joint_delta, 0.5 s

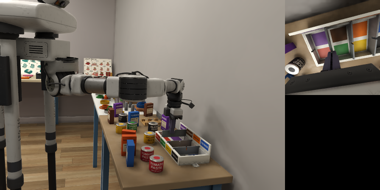R joints 35 95 -94 102 -85 85 -132, 726 142 66, -1 0 -100, 32 -95 -1, 3. Torso joints 607. Base. Camera 621 -958 452, -4 98 -20, 100 6 6

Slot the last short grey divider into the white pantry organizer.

R498490486500486490502497 B500500500
